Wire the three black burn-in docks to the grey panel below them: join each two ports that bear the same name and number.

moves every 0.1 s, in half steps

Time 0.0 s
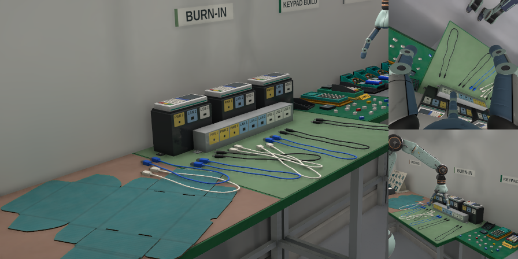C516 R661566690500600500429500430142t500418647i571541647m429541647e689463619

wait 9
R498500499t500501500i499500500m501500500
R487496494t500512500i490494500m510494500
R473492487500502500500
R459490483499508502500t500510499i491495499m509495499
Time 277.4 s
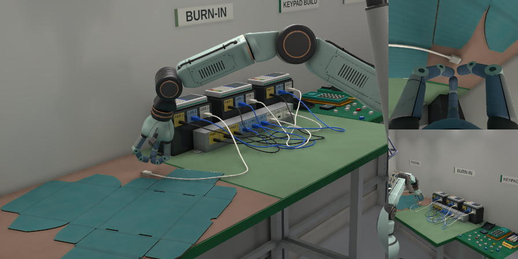C516 R463621609472594521424466556008t500497631i514508633m486508633e564542594

Rt500513491
Rt500512490
Rt500512490
Rt500511489
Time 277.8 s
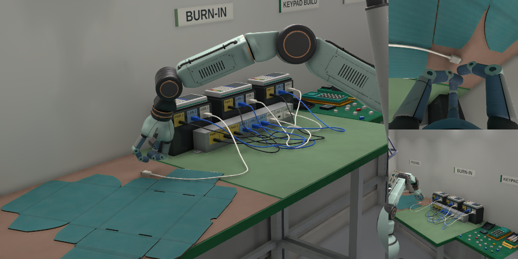C516 R463621609472594521424466556014t500513620i514508633m486508633e564542594

Rt500510489
Rt500509488
Rt500508488
Rt500505491
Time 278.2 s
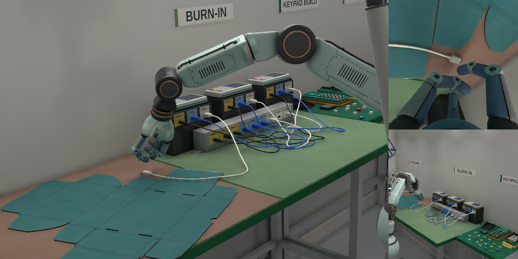C516 R463621609472594521424466556022t500525605i514508633m486508633e564542594

R500502500
R501510494
R504520486
R505526485500498500500
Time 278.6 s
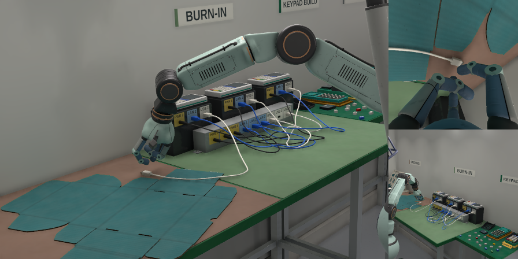C516 R463624608472594521424466556024t500528600i514508633m486508633e563543593

R505526485t500500501
R502526490
R501524494t500500498
R498518499
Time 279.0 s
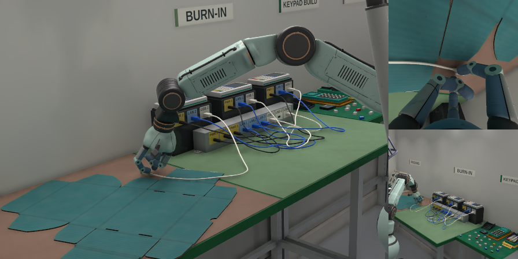C516 R463629606472594520424466555024t500528601i514508633m486508633e563543593

R499514502
R498512504
R497508501
hold
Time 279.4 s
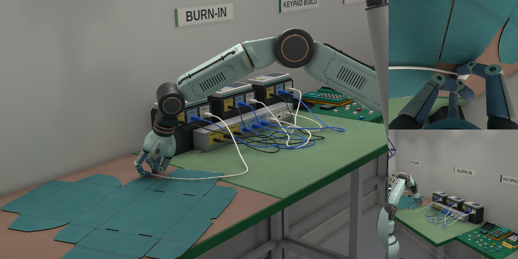C516 R463632606472594520424466555024t500528599i514508633m486508633e562545593

Rt500500501
Rt500500502
hold
Ri495497501m505497501
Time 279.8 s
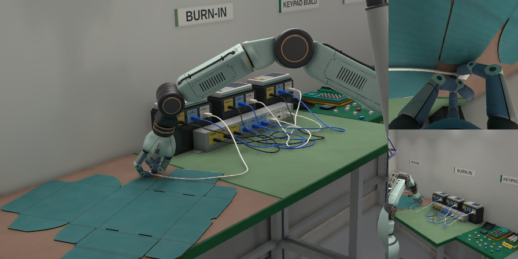C516 R463632606472594520424466555024t500528601i514508633m486508633e562545593

Rt500500498i495496500m505497500
Ri492495494m508495494
Ri492495493m508495493
Ri492496493m508495493
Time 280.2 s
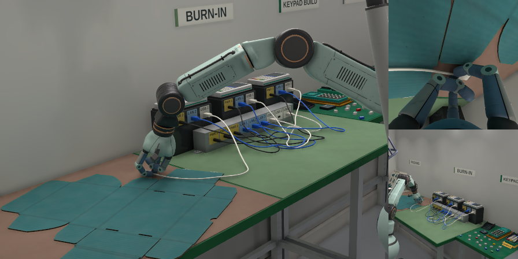C516 R463632606472594520424466555015t500528599i509504630m491504630e562545593

Ri491497493m509497493
Rt500500501i490499493
Ri491500494m509499494
Rt500500502
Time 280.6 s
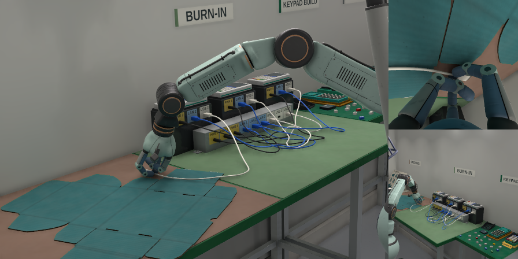C516 R463632606472594520424466555014t500528599i508502629m492502629e562545593

hold
hold
R500482500
R500462500
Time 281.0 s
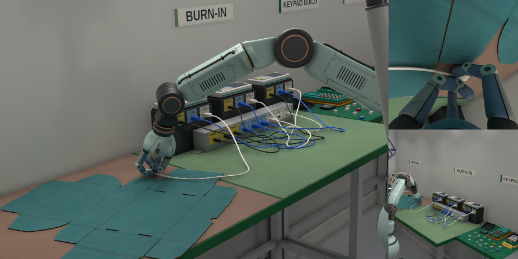C516 R463630606472594520424466555014t500528601i508502629m492502629e562544593

R500434500
R502414501501502498500
R513400502501504498500
R528400502499504497500
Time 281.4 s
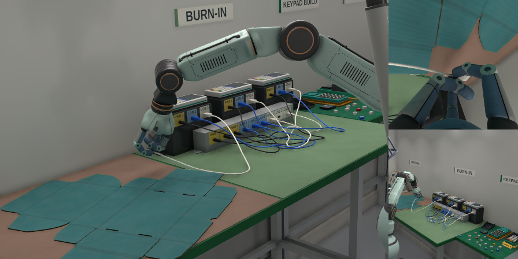C516 R464613606473594521425466556014t500528601i508502629m492502629e566539592

R557420505499504497500
R582450508501504498500
R600474518501504498500
R604490532
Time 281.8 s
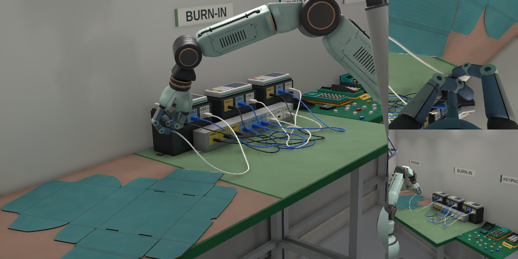C516 R480601608474594522426466558014t500528601i508502629m492502629e581523594

R600498545499504497500
R596500554
R591500561502504496500
R588500566502504496500
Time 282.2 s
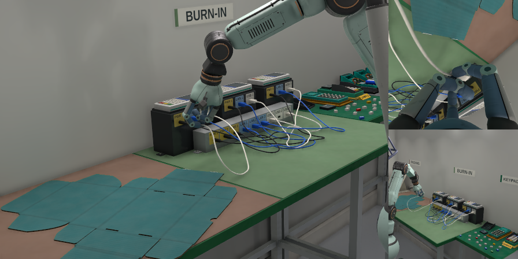C516 R501601619475594522427467560014t500528601i508502629m492502629e598513598

R588500571500506496500
R586500570
R586500567501504498500
R587498568501504498500
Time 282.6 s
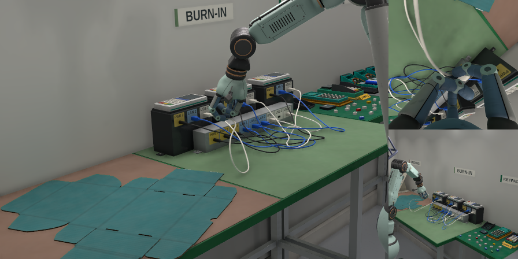C516 R521601634477595523428468562014t500528601i508502629m492502629e612507600

R587498568502504496500
R587500568502504496500
R586500567501504498500
R585498569501504498500
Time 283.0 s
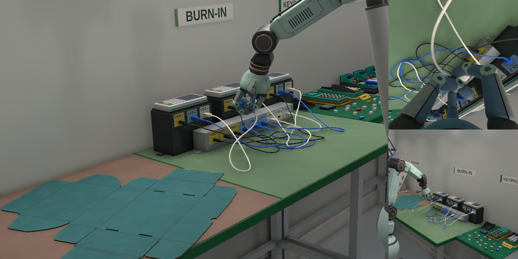C516 R540601649479595524430468564014t500528601i508502629m492502629e622504598

R588498571500504496500
R587500568500504496500
R587500568501506498500
R586500567
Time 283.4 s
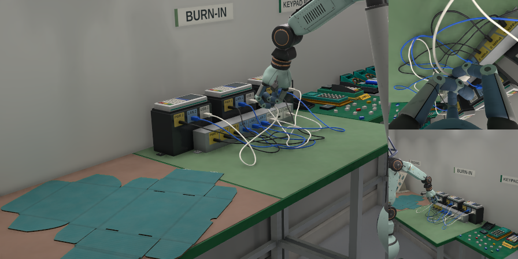C516 R559601664480595524431469566014t500528601i508502629m492502629e627502596

R588500571502504496500
R587504572502504496500
R580512573502504496500
R574522577502504496500
